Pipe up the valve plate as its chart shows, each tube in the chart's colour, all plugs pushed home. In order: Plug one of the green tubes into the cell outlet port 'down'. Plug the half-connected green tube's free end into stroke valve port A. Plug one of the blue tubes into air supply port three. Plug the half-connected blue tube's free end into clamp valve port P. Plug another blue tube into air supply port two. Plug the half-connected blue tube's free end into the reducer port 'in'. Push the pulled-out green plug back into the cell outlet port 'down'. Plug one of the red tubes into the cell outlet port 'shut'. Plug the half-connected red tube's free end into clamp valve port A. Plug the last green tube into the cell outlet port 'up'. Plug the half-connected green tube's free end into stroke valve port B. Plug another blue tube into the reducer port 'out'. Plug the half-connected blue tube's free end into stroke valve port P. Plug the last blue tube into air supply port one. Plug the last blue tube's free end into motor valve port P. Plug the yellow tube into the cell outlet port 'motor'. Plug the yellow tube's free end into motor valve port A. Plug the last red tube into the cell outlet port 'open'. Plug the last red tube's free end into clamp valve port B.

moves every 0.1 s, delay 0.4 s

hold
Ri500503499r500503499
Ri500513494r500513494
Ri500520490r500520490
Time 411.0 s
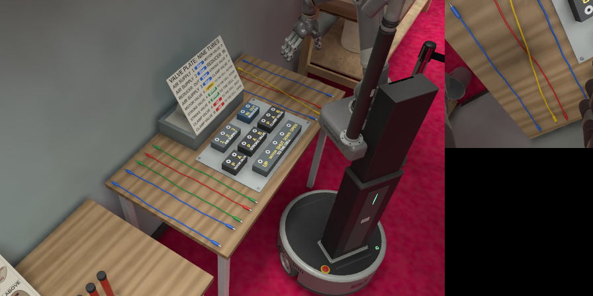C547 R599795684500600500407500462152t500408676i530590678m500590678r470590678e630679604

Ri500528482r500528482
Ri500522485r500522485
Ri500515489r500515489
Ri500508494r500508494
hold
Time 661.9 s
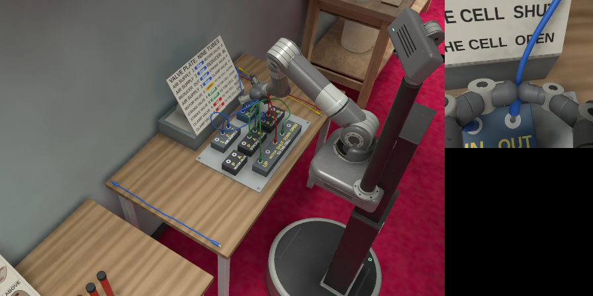C547 R529850661445566551569501573000t500487659i530595676m500508662r470595676e555723571

R507503492t500508495i500509496m500486491r500508496
R509503491t500506496i500511494m500490493r500510494
R509503491t500505497i500512493m500492495r500512493
R509505491i500511493m500491495r500511493
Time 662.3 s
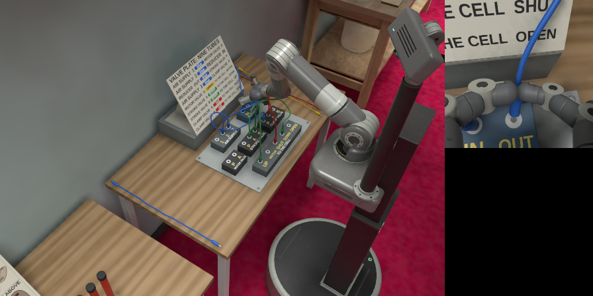C547 R529850661445565551569501573000t500487659i530596676m500508662r470597675e555723571

R508506492t500506497m500489494
R507507492
R507508492t500507496m500488493
R506508493m500487493
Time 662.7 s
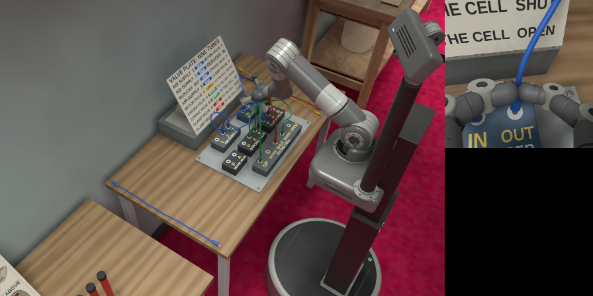C547 R531849658445565552569501572000t500487659i530609668m500509662r470610668e555722569

R505507494t500508496m500486492
Ri500499501r500499501
Rt500509495m500485491
Ri500498501m500484491r500498502
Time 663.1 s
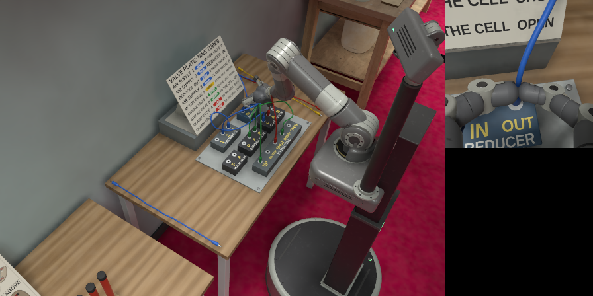C547 R533849656445565553569501572000t500487658i530613666m500509662r470613666e555721568

Ri500498501m500484490r500498502
Rt500510495i500498501m500483490r500497502
R503501497t500510494i500498501m500482489r500498501
R502495497t500511494i500498502r500499500
R501487498t500511493i500498502m500481488r500498501
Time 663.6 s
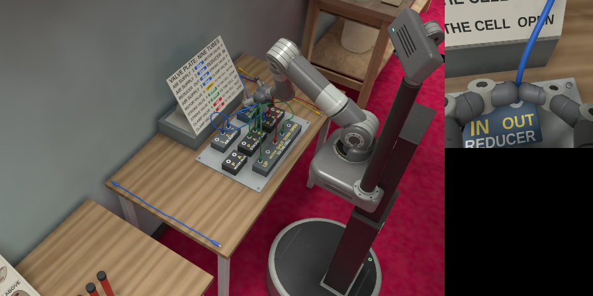C547 R534849656445565553570501572000t500487658i530611667m500509662r470612667e555721568

R498481501t500512493i500498502m500480487e510483496
R492486507t500512492i500497501m500479486r500497502e508489500
R486496512500500500500i500498501r500497502
R484503513i500496502m500480487r500494504
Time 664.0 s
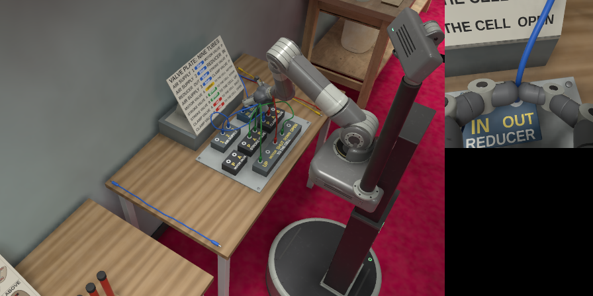C547 R534848656446566552569500572000t500487659i530610668m500509662r470610668e556719567

R487503511t500510494i500492504m500483489r500493504
R491501508t500512493m500480487r500493504
R494500505t500510494i500492504m500483489
R497500503i500495503r500495502
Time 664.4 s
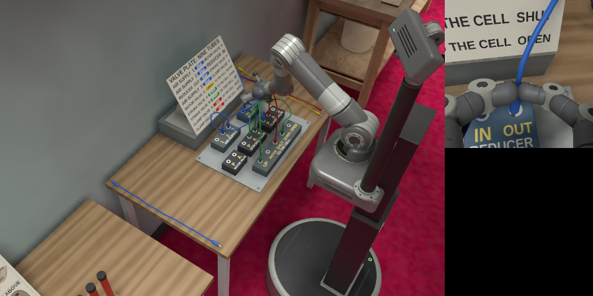C547 R530844659446566552569500572000t500487659i530607670m500508662r470607670e558717568

Ri500496502
Rr500497501
Rr500498501
Ri500499500
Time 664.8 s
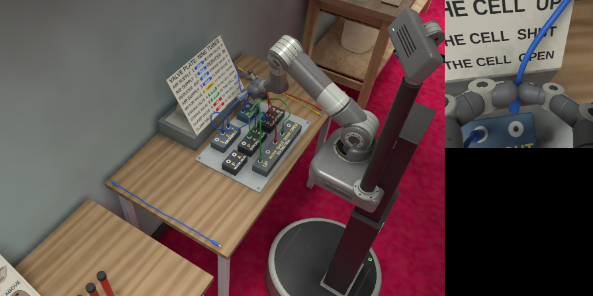C547 R526844662446566552569500572000t500487659i530598674m500509662r470600674e557719569

R501501499
R505505497
R510509496
R510511496
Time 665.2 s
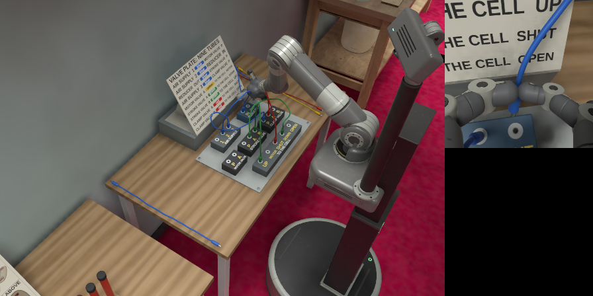C547 R526844663446566552569500572000t500487659i530595676m500509662r470596676e557719569

R507511497
R503511497t500511493m500481488
R501510498t500513492m500479486
R501509498t500513491i500501500m500478484
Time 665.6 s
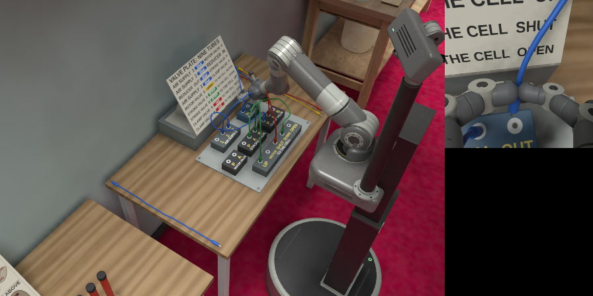C547 R529847661446566552569500572000t500487659i530594676m500509662r470595676e556721570

R503509497t500514491i500502499m500477484r500501499
R505507495i500503499r500503499
R507506492t500512492i500505498m500479486r500505498
R509505491i500507497m500480487r500507497
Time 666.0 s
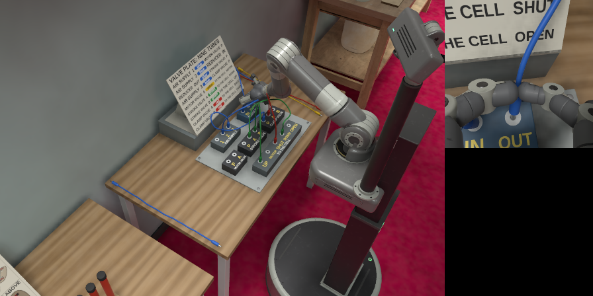C547 R530849661445565552569501572000t500488659i530594676m500508662r470595676e555723571

R509505491i500506497m500479486r500506497
R508507491t500513492
R507508492m500478485
R507508492t500513491m500477484
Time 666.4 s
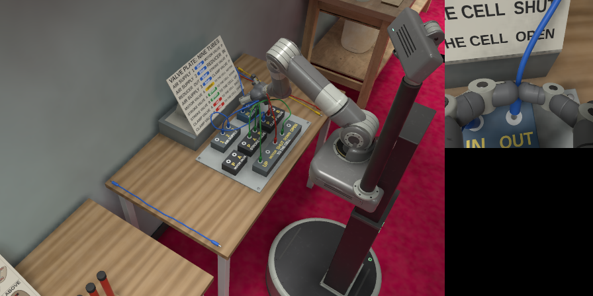C547 R530849660445565552569501572000t500488659i530598675m500508662r470599675e555722570

R507508492t500514491
R505508494m500476483r500499500
R504508494t500515491i500499501m500475483
Rt500515490i500498501m500475482r500498501
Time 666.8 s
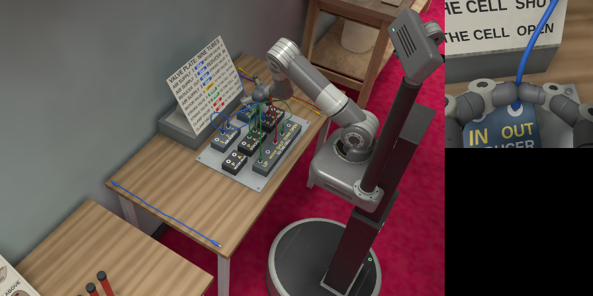C547 R532848658445565553570501572000t500488659i530603672m500508662r470603672e555721569

Rm500474482
Rt500516490i500498501m500474481r500498501
Rt500516489i500498501m500473480r500498501
Rt500517489i500498501m500472480r500497501
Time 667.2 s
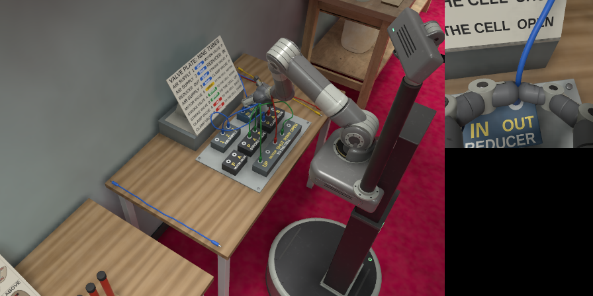C547 R533849656445565553570501572000t500488658i530603672m500508662r470602673e555721568

R503509497i500497501
R503510497m500471479r500498501
R503512497t500518488i500498501m500471478r500498501
R503514497i500498501m500470478r500498501
R503515496i500498501m500470477r500497501
